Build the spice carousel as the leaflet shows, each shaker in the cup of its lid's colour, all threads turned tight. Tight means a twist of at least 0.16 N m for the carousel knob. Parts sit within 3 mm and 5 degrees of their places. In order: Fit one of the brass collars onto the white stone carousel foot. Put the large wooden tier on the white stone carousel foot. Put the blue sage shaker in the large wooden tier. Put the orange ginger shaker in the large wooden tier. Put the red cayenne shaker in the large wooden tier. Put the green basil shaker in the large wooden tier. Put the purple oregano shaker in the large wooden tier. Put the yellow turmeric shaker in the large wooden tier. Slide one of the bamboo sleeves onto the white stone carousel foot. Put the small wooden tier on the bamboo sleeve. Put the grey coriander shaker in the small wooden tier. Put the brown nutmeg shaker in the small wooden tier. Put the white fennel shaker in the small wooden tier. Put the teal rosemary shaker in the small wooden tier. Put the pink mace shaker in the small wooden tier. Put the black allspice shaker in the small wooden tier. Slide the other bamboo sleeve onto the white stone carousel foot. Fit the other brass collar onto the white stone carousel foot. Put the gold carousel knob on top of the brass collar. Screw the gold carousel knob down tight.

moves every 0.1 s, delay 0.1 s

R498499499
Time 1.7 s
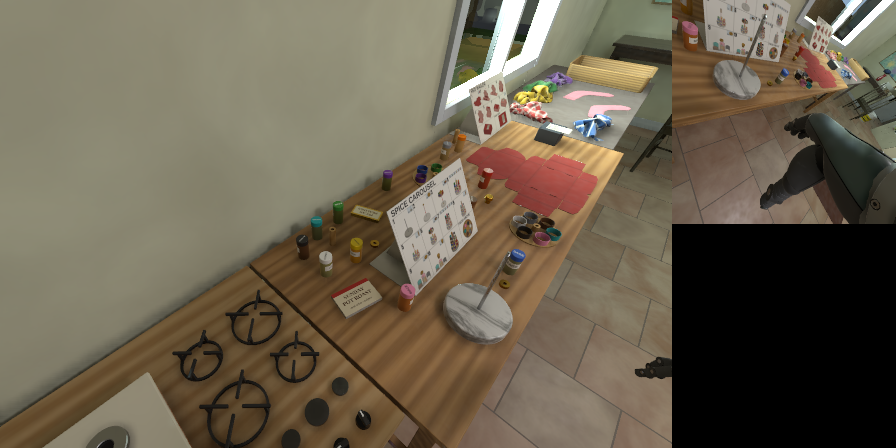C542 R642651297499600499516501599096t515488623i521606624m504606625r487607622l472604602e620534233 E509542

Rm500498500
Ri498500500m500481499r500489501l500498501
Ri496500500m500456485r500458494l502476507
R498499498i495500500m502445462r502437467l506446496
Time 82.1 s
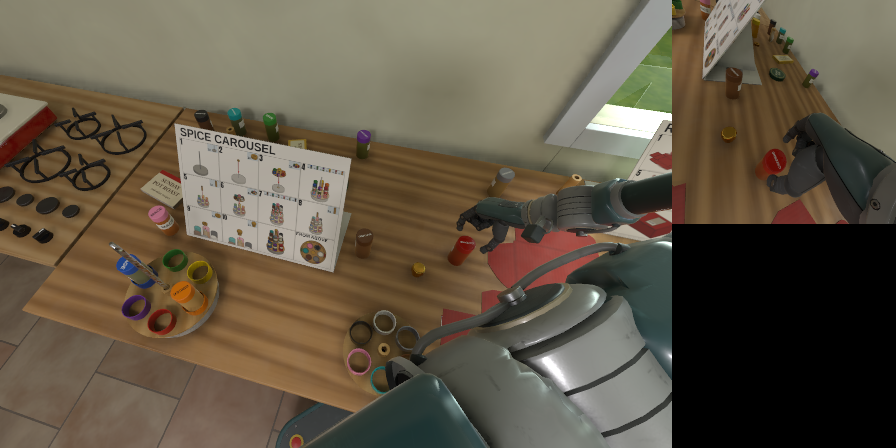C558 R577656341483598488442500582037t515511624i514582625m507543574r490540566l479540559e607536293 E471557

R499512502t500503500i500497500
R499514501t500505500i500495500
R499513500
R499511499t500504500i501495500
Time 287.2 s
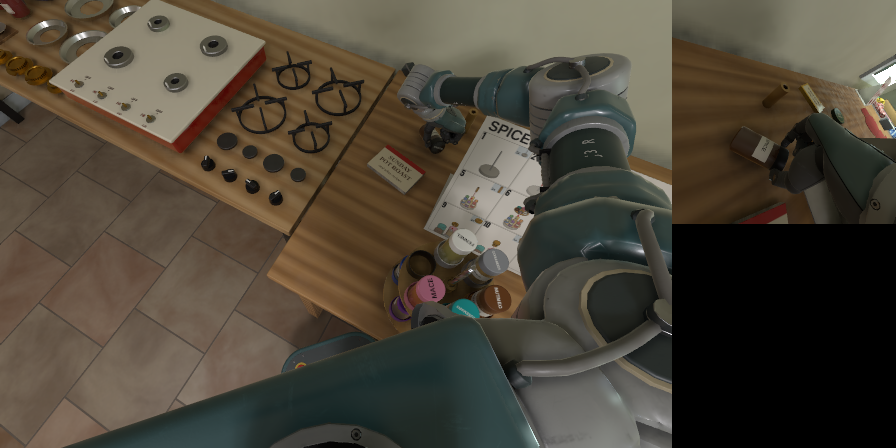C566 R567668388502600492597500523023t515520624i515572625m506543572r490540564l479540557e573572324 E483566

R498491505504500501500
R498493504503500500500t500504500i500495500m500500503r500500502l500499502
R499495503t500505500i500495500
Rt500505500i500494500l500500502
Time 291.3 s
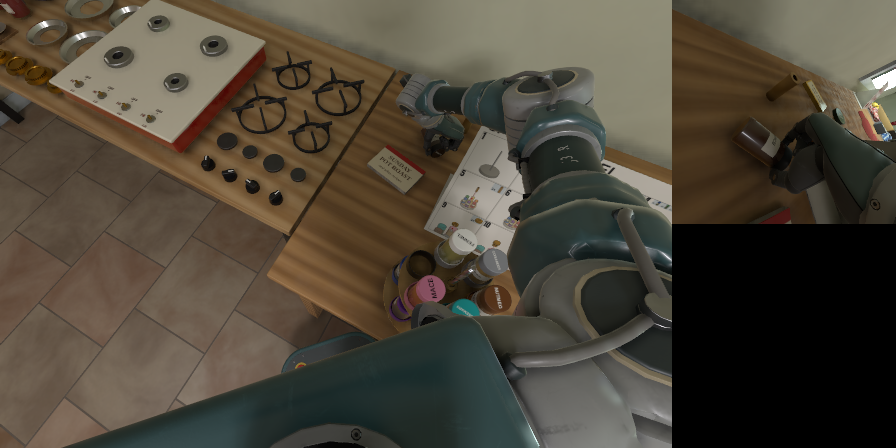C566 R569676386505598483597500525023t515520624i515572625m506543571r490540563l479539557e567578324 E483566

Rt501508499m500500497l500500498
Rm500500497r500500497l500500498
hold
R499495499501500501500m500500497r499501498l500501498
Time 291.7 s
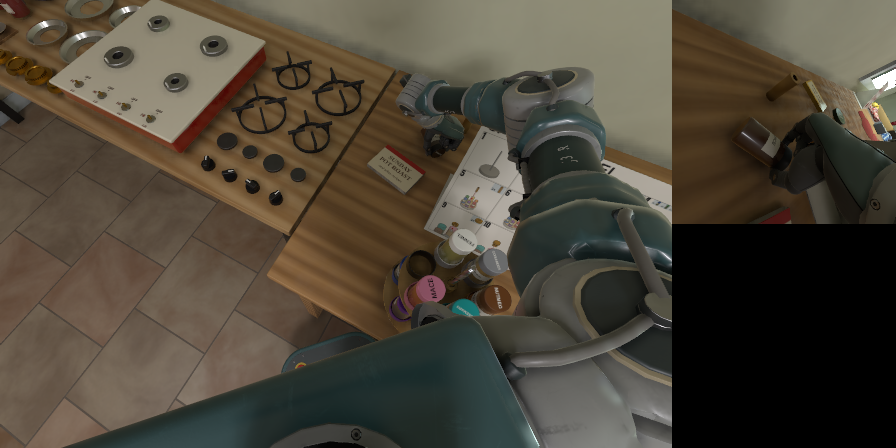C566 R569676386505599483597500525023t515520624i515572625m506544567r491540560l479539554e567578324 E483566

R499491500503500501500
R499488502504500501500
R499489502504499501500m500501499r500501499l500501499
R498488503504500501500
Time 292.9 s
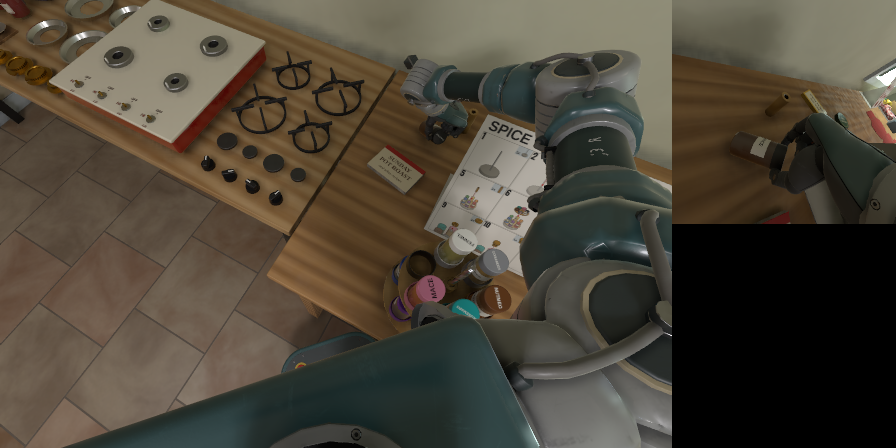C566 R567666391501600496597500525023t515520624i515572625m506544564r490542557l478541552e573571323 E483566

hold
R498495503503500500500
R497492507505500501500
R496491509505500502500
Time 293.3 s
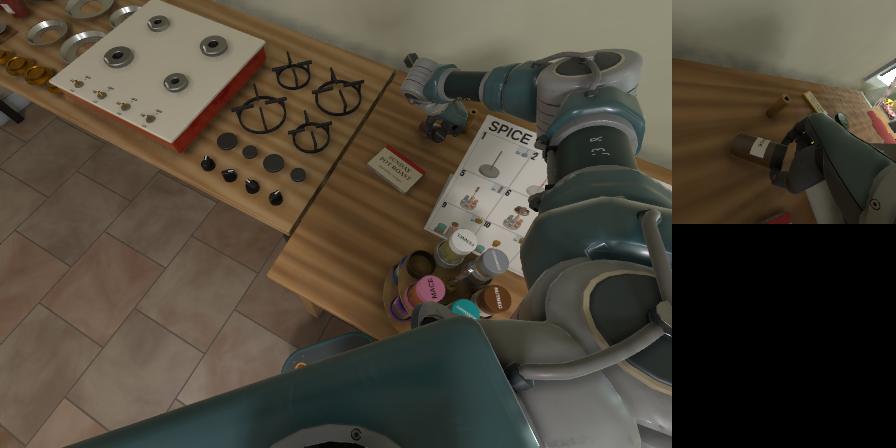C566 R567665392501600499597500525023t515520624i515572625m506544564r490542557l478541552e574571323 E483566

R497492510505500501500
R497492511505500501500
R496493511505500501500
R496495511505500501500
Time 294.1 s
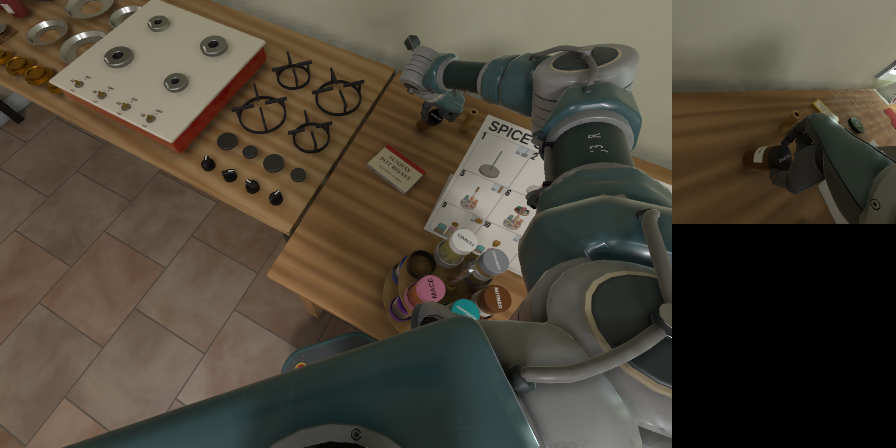C566 R564661403496599513597500525023t515520624i515572625m506544564r490542557l478541552e572570325 E483566

R496501511505500501500
R496502509504500501500
R497503507503500500500
R499502503502500500500
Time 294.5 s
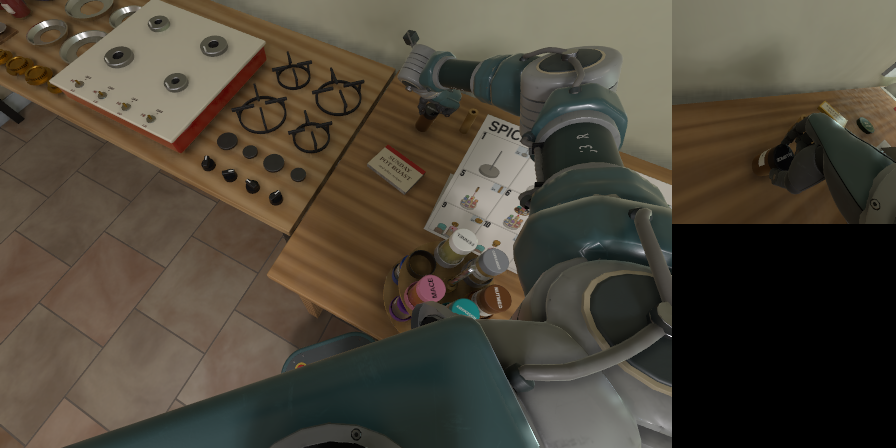C566 R563661409495598519597500525023t515520624i515572625m506544564r490542557l478541552e569572326 E483566

hold
hold
hold
R498501500
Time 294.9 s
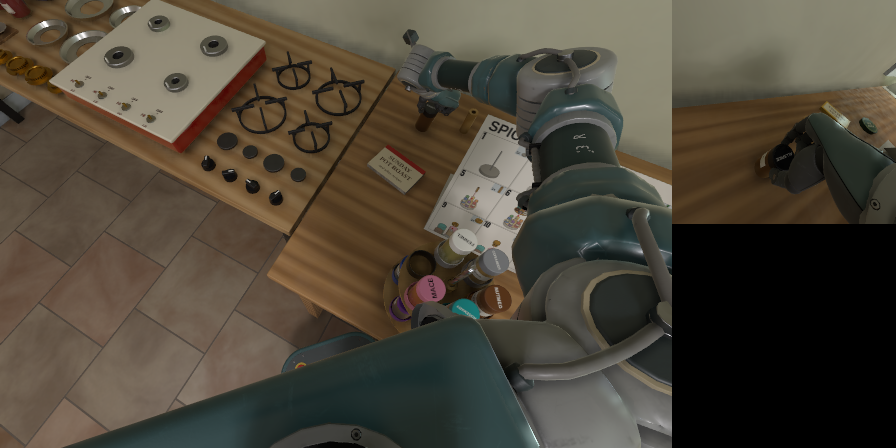C566 R563661410495598520597500525023t516520624i515572625m506544564r490542557l478541552e568572326 E483566

R497501504
R497501505
R498501504t501506499i500495499
R498500502t500502500i500498500
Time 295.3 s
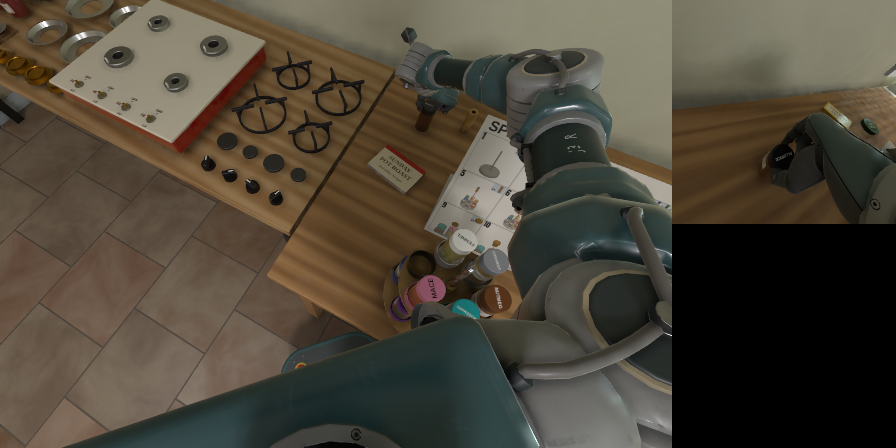C566 R562661412495598520597500525023t516520624i515572625m506544564r490542557l478541552e566573326 E483566

R499499499500501500500t500499500i500501500
Rt500498500i500501500
Rt500498500i500502500
Rt500498500i500503500
Rt500495500i500506500m500500502r500500501l500500501
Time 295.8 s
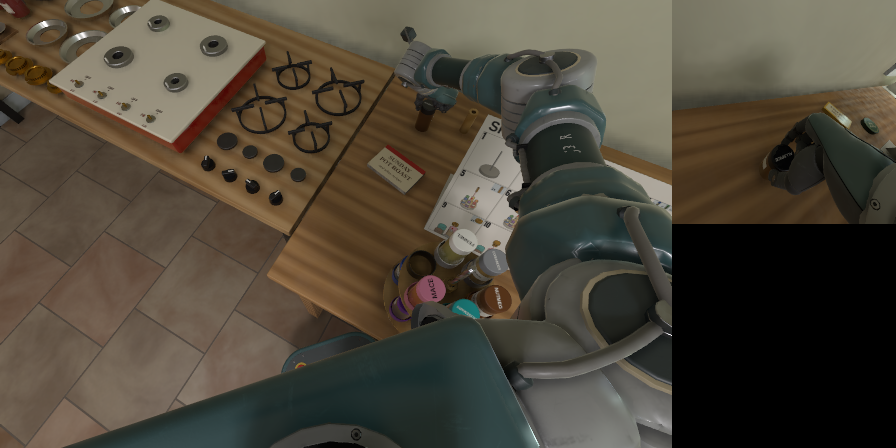C566 R562662412495598520597500524026t516518624i515574625m506544564r490542557l478541552e564574327 E483566

Rt500495500i500506500m500499505r500498503l500500503
Rm500500506r500499506l500500503
Ri500502500m500500506l501498505
Ri500501500m500500505r500500504l501498503
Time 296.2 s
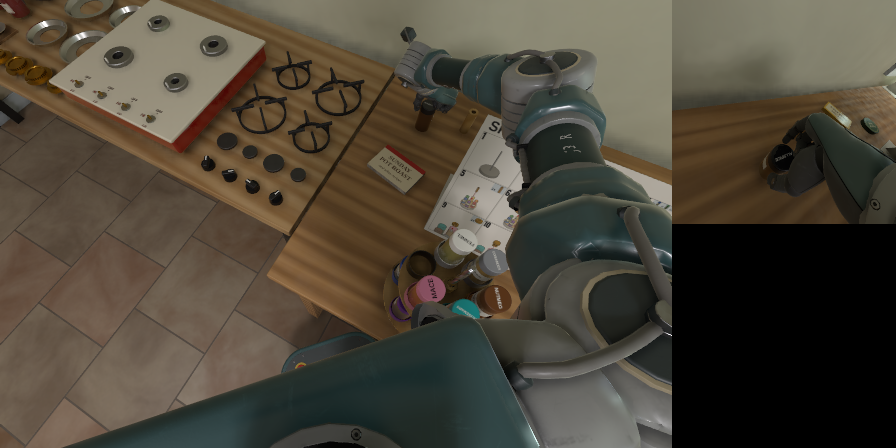C566 R562662412495598520597500524034t515513624i515580625m506544570r490540562l478541555e564574327 E483566

Rl501499503
R500497496r500500502
R500497495t500503500i500497500r500500502l500500502
R500497495t500505500i500495500
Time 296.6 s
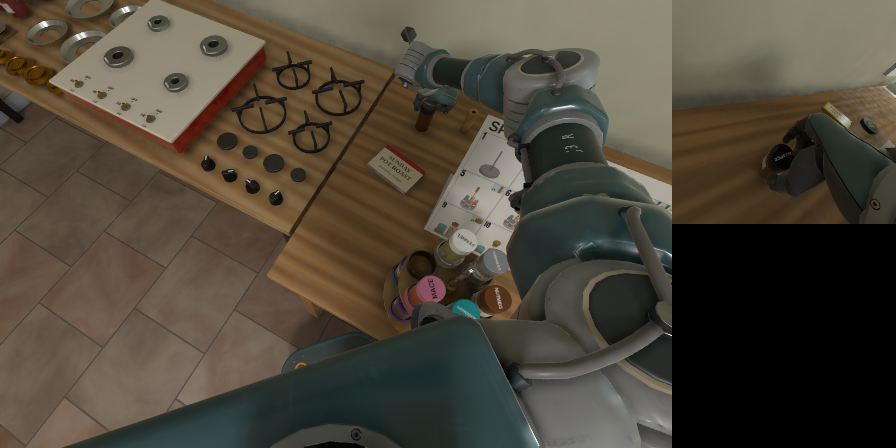C566 R562661412495598520597500524034t515513624i515581625m506544574r490540565l479539559e565573326 E483566

R499498497500501500500i500495500
Rt500504500i500495500
Rt500504500i500495500
Rt500504500i500495500
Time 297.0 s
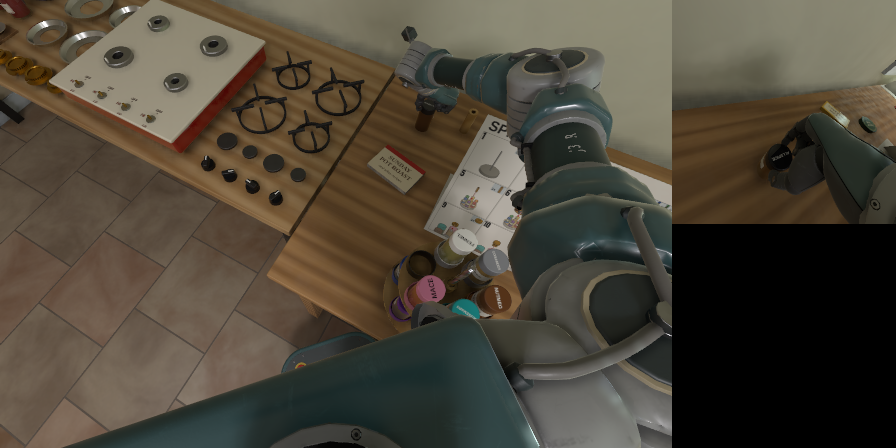C566 R562661411495598520597500523026t515518624i515574625m506544574r490540566l479539560e566573326 E483566

Rt500499500i500498500
Rt500507499i501493499r500500499l500500499
Rt501516497i502485497m500500497r500500497l501500497
Rt502523495i503480495
Rt502521495m500500497r500500497l501500497
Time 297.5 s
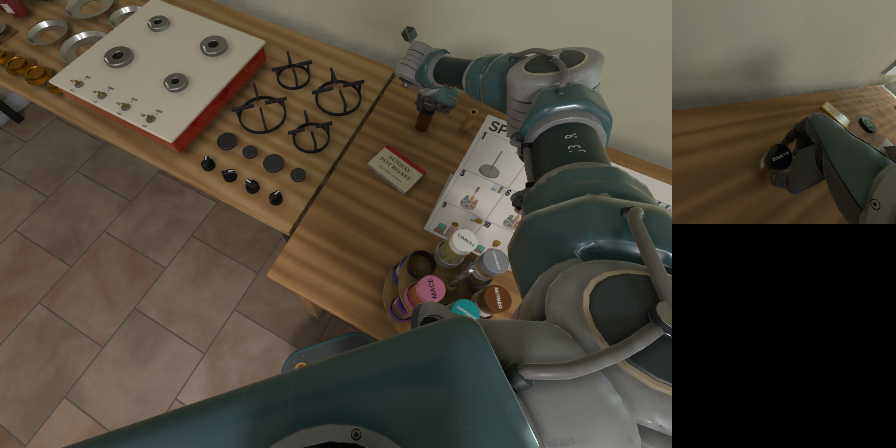C566 R562661411495598520597500523023t515520624i515572625m506544573r490540565l479539559e565573326 E483566

Rt502522495i502478494m500500497r500500497l501500497
R500495498m500500497r500500497
R500490498m500500497r500500497l500500498
R500489499m500500497r500500497l500500498
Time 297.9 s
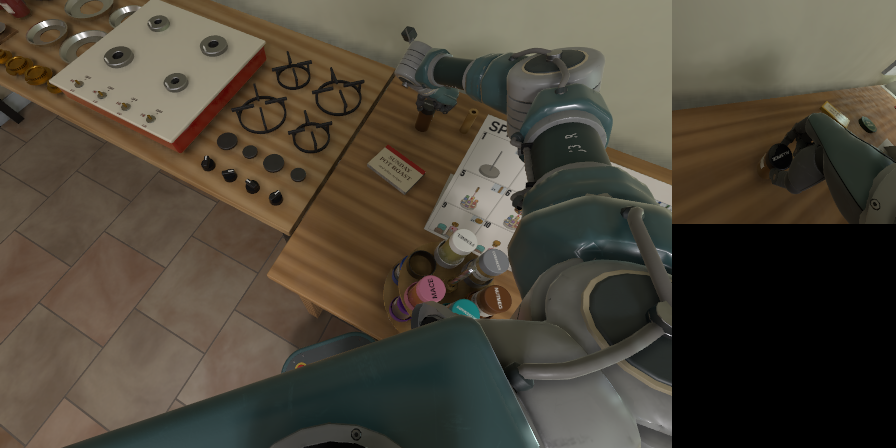C566 R562661411495598520597500523022t515521624i515571625m507544569r490540561l480539555e566573326 E483566

R498489498
R495482494500497500500m500500497r500501498l500501498
R489474490500493500500
R481470483501488500500
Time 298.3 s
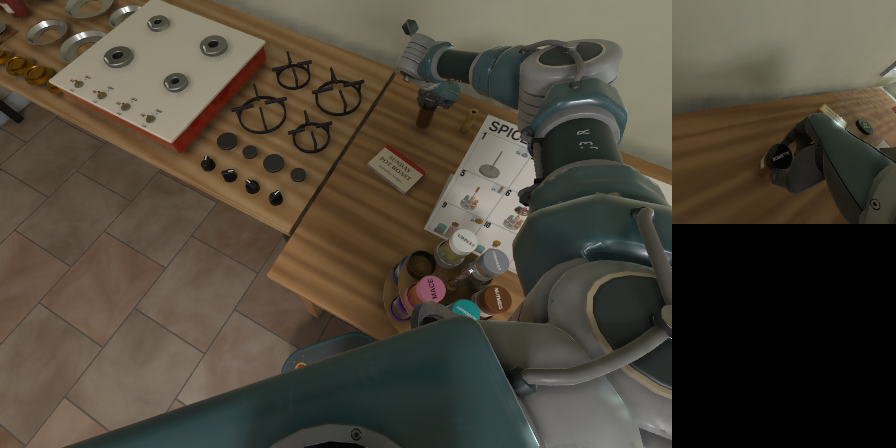C566 R561656410495598520597500525022t515520624i515571625m507544566r491540558l479540553e569569326 E483566

R474471476500484500500m500501498r499501499l500501499
R470473473500482500500
R469476472500481500500
R468476472500480500500r500501499l500501499
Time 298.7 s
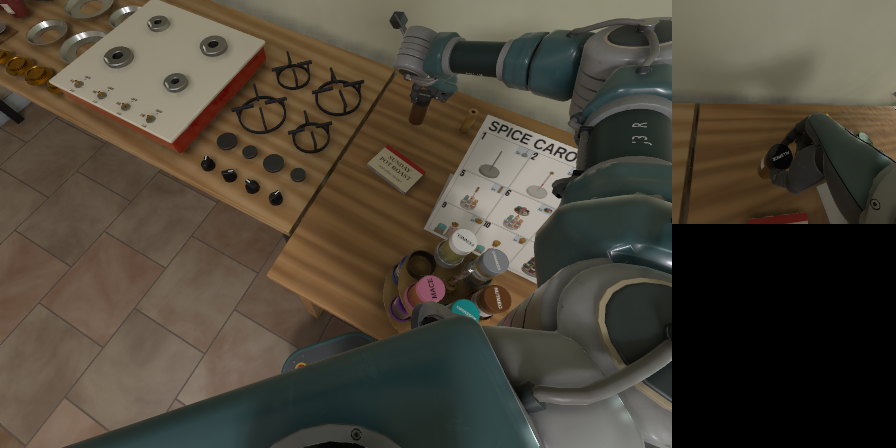C566 R551644402491598519589500545023t515520624i515571625m507545563r490541557l478541551e580561322 E483566

R468475473500480500500
R469474473500481500500
R469474473500481500500e512487492
R468474473500481500500e509486494
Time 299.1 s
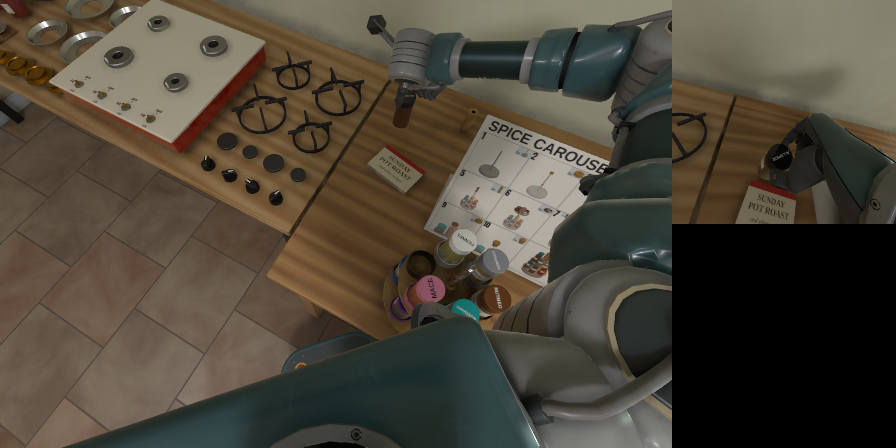C566 R538634390486598516573499568023t515520624i515571625m507545563r490542556l478542551e588556318 E483566

R468475473499481500500
R469476473499481500500
R469475473500481500500
R469475472500481500500
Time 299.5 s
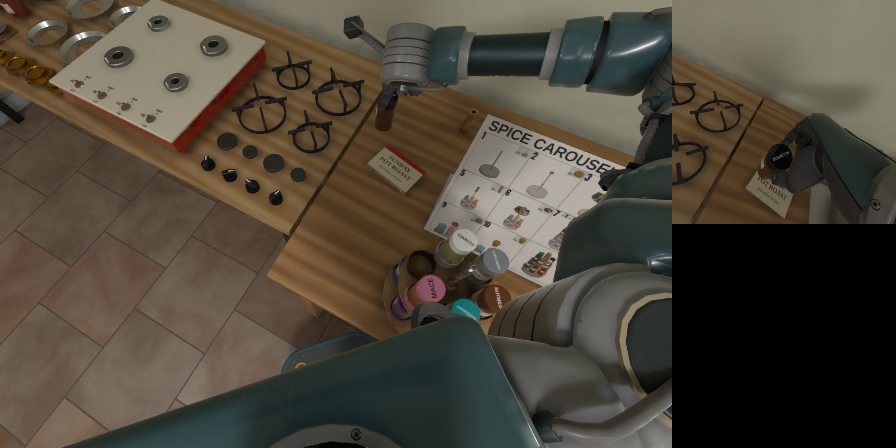C566 R525623379482598511551500586023t515520624i515571625m507545563r490542556l478542551e591551315 E483566

R468475472500481500500
R468476473500481500500
R468476473500481501500
R468475473500480500500
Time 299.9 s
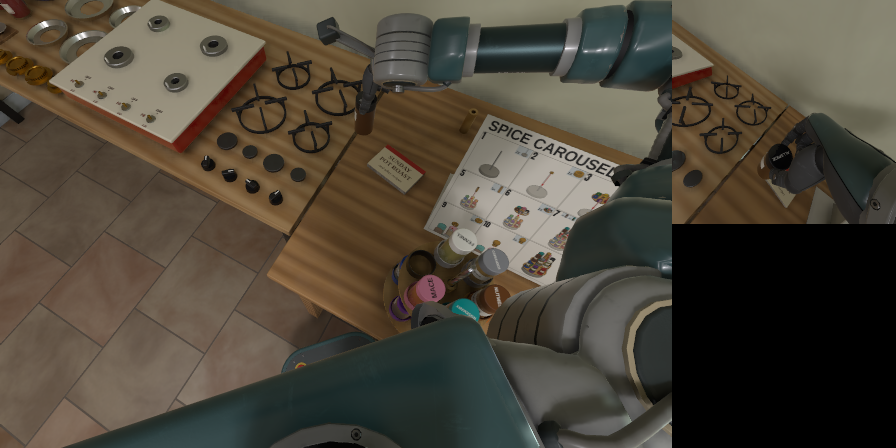C566 R512613368480598506525499597023t515520624i515571625m507545563r490542556l478542551e592547315 E483566

R468475473500480500500e497489502
R468475473500481500500e496486503
R468475473499481500500
R468474472499481500500
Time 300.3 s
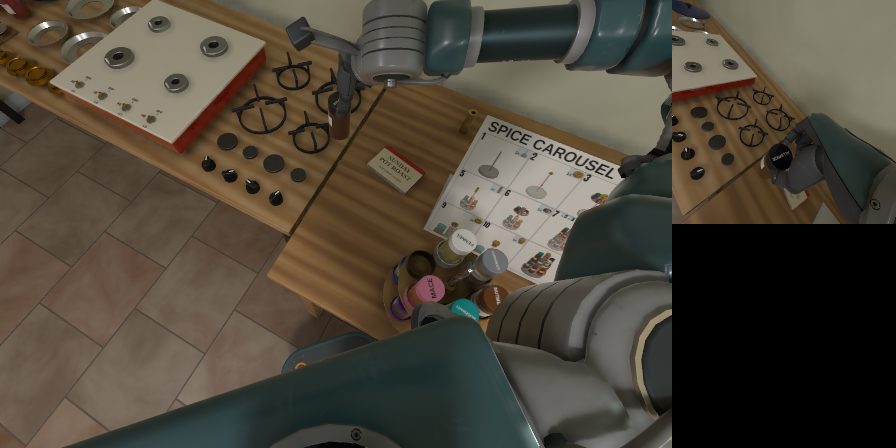C566 R499603357479598500497499600023t515520624i515571625m507545563r490542556l478542551e591543316 E483566

R468473473500481501500
R469473473500481500500
R469472473500481500500
R468470472500481500500
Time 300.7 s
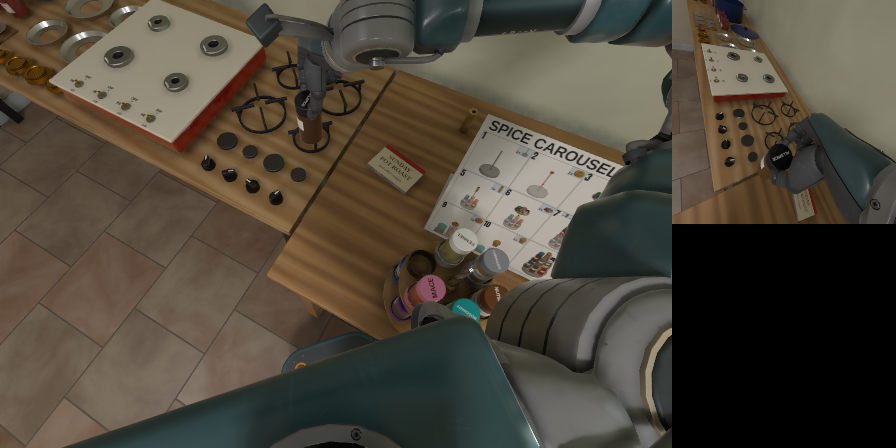C566 R486592345480598494469500595023t515520624i515571625m507545563r490542556l478542551e586538319 E483566

R469471473500481500500
R473473477500484500500e485485506
R478478482500487501500e488488504
R485485487500491501500e493492502
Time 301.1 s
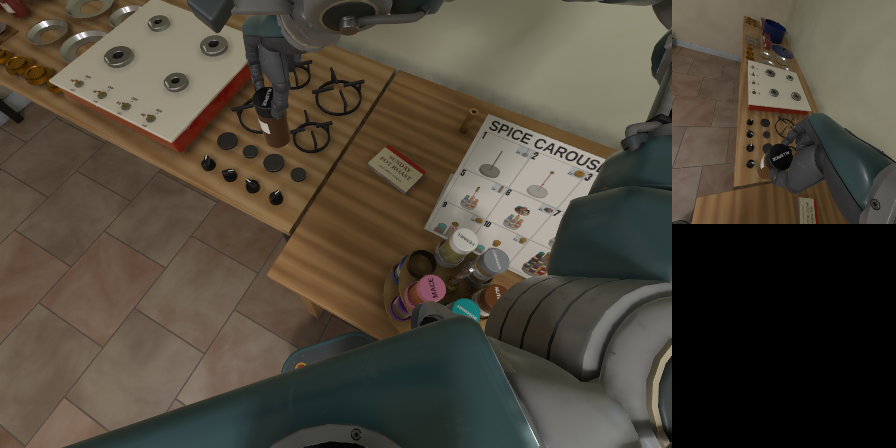C566 R474580335483598489445500584023t515520624i515571625m507545563r490542556l478542551e579531322 E483566

R492491492500495500500
R496496495
hold
hold
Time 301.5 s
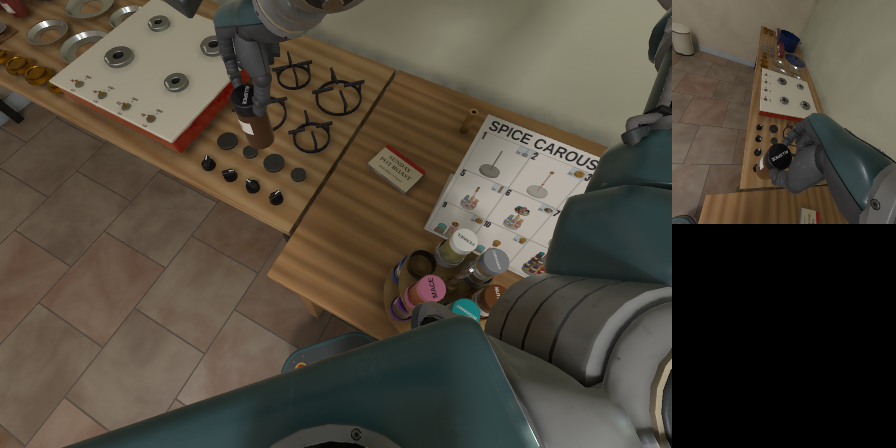C566 R470576331484598487438500579023t515520624i515571625m507545563r490542556l478542551e576528323 E483566

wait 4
R499500498
hold
hold
hold
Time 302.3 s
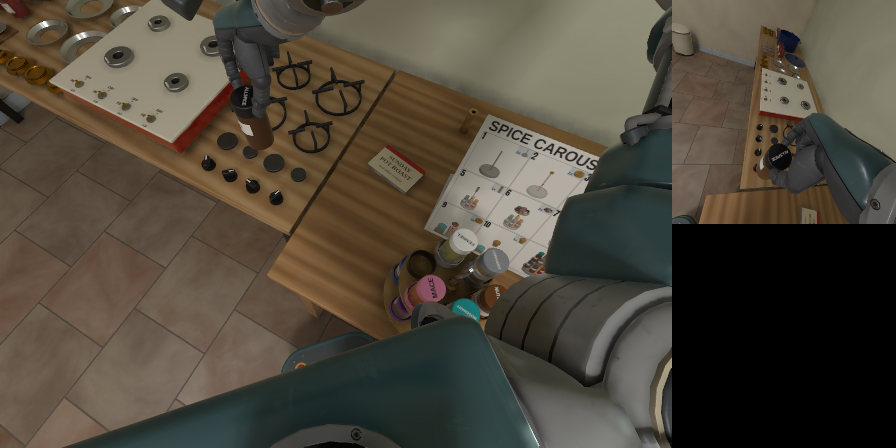C566 R470576331484598487438500579023t515520624i515571625m507545563r490542556l478542551e576529323 E483566

B499498500
B497494500
B493487500
B489480500
